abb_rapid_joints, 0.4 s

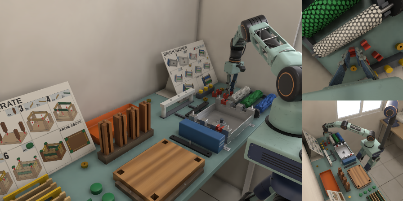R joints 40 70 -21 53 22 61 -43, 467 -500 32, 0 0 -100, 27 96 0, 20. Torso joints 386. Base. Camera -110 820 654, 61 -66 -45, -73 -68 0
MoveAbsJ [39.8,69.7,-20.6,52.8,21.9,60.8,-42.7], vmax, fine, tool0;
g_MoveTo 20.1;
Set_torso [385.6];
Set_base [0.0,0.0,0.0];

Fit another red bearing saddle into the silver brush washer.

MoveAbsJ [39.7,67.8,-20.7,53.2,21.5,62.2,-42.6], vmax, fine, tool0;
g_MoveTo 0.0;
